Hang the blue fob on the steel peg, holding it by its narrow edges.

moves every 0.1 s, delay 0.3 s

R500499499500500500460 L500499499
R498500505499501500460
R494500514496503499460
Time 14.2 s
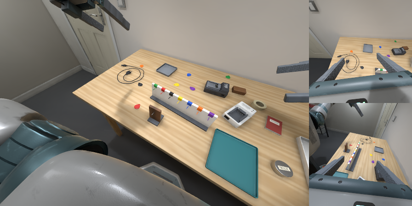C550 R594549311424549543548497588128e655583232 L459532375541565564589484458128e356513303

R488502528492507498463
R483504543488511496500
R478506555484516495500
R476509563482519495500
R475511566481522494500
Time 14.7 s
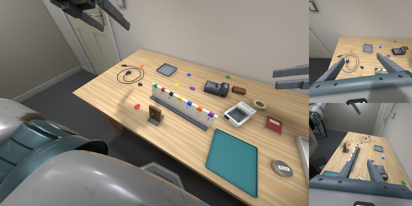C550 R592549317427552543551501586053e655581235 L459531375541565564589484458128e356513303

R475513567480525494500
R475514566481527494500
R476515565482528494500
R477517563483529493500
R477518562484530493500
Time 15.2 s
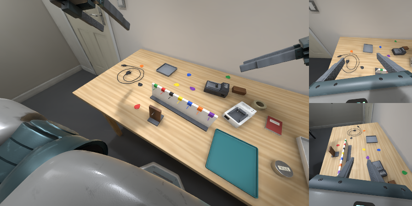C550 R581554345445571545575518563053e647567263 L459532375541565564589485458128e356513303

R478520561485531493500
R479522561487532493500e450479554
R480525559489533492500
R481527558490533492500
R482529556492534492500
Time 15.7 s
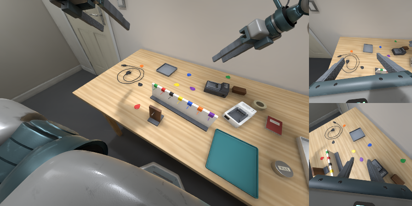C550 R572562370471585543595521524053e631555285 L459532375541565564589484458128e356513303

R483532555493534492500
R485537553495534491500
R487542551496534491500
R490548545498532491500
R494552538500528492500
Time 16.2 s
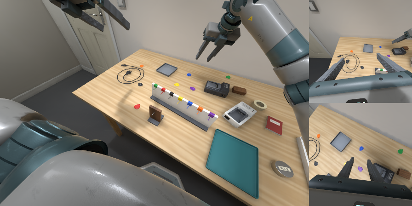C550 R565575393499593538597510477053e607549303 L459531375541565564589484458128e356513302

R497550528501521493500
R500543518
R501530510501506498500
R502517504
R501507501
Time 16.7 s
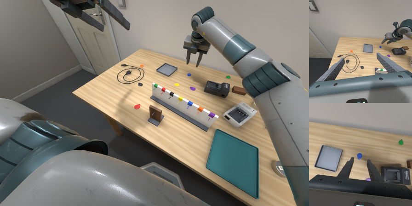C550 R562594408521592532583500444053e585551312 L459532375541565564589484458128e356513302

hold
hold
hold
hold
R500499498
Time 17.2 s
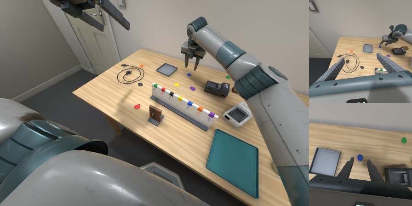C550 R562599410522592532582500442053e583553313 L459531375541565564589484458128e356513302

R501501499
R504507504500501500500
R507516509
R509529513500502500500
R510537514
R509536511
R507529507
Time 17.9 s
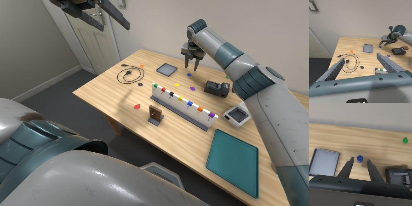C550 R563602412523592531581500442053e582554313 L459531375541565564589484458128e356513302

R504521503
R502513501
R501507500
R501504500
hold
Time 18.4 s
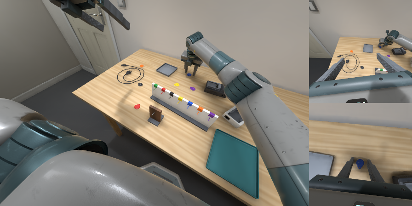C550 R566615416523592531581500441053e578559314 L459531375541565564589484458128e356513302

hold
hold
R501504499500500500460
R501504499500500500460
R501504499500500500464
hold
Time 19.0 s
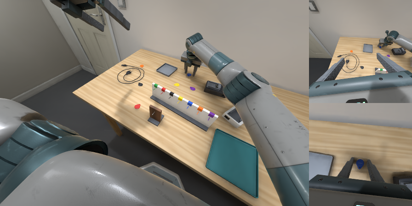C550 R566615416523592531581500441050e577560314 L460531375541565564589484458128e356513303

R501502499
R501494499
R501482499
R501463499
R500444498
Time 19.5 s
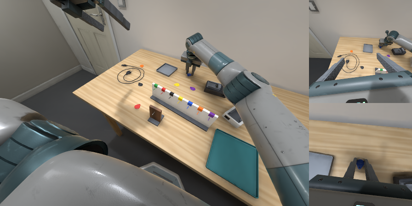C550 R566615416523592531581500441030e577560314 L460531375541565564589484458128e356513303

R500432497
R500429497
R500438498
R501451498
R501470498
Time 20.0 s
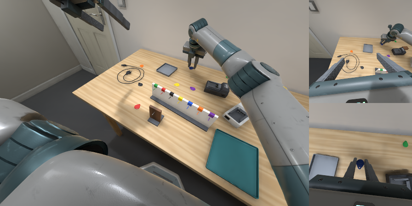C550 R566595416523592532581500441030e576548315 L459531375541565564589484458128e356513302

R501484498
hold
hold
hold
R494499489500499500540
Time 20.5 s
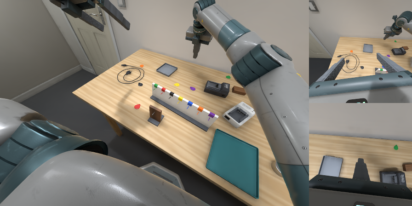C550 R566583416523592531581500441000e573539315 L460531375541565564589484458128e356513302

R487499479500498500540
R477500465499496501536
R469501453499493501500
R461503443498491501500
R455504435498489501500e533513491
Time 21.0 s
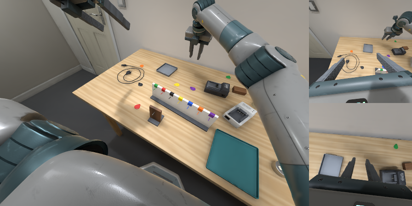C550 R563582411523592532582500442052e580542313 L460531375541565564589484458128e356513302

R451505431497488502500e530496490
R450507428497487502500e528483489
R452510429496488502500e520478491
R455513432496489502500e513479493
R462513443497492502500e507489496
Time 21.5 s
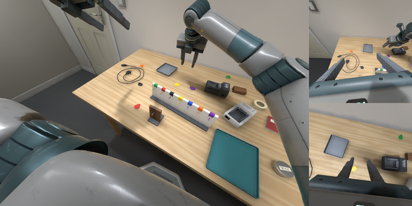C550 R545584388517593534589500455052e594544309 L459531375541565564589484458128e356513302

R470510456497494501500e501495499
R482507471
R490503484
R496501493499499501500
hold
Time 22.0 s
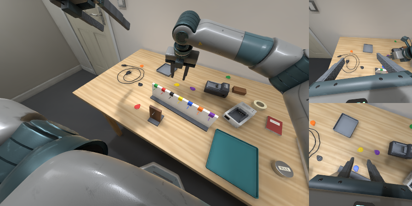C550 R531589367512594533594500465052e598539307 L459532375541565564589484458128e356513303

hold
hold
hold
hold
R501498498
R501498497
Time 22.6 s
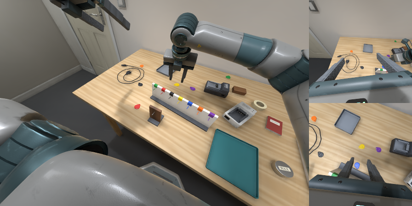C550 R530589365511594532594500466052e598540307 L459532375541565564589484458128e356513303

hold
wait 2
R498509497499500500492
R495521494497499501500
R490538491494499502500
R488548489493498502500
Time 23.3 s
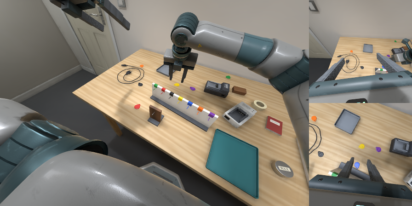C550 R530589365511594532594500466049e598539307 L459532375541565564589484458128e356513302

R489549490494499502500
R492542492
R496526495
R499513497
hold
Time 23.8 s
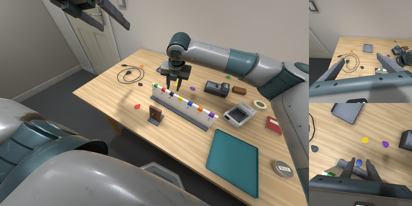C550 R526606362509597525595500468044e596550309 L459532375541565564589484458128e356513302

hold
hold
R500508499
R499515499
R499519499
R500515500500499500500
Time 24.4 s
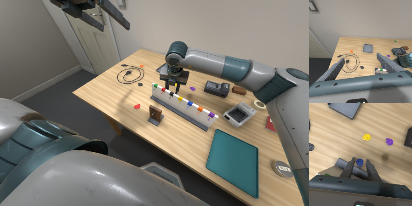C550 R526610361508597525595500468044e597553309 L459532375541565564589484458128e356513302

R500509500
R501505499
R501503499
hold
hold
